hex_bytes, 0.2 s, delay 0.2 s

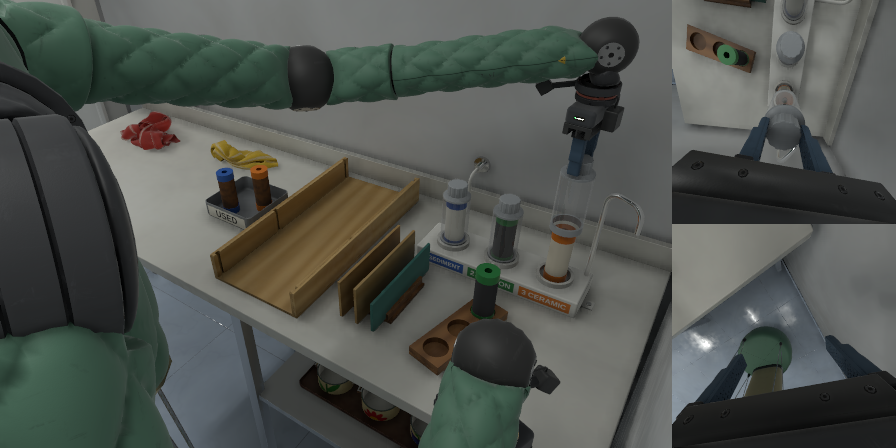R 144 673 391, 0 100 0, 57 0 -82, 110. L 412 492 853, 0 100 0, 68 0 73, 41. Base. Camera 804, -3 58 82, 100 6 0

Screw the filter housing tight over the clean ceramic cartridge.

8008008008008008000007FD80B9D2800800800B78800800800
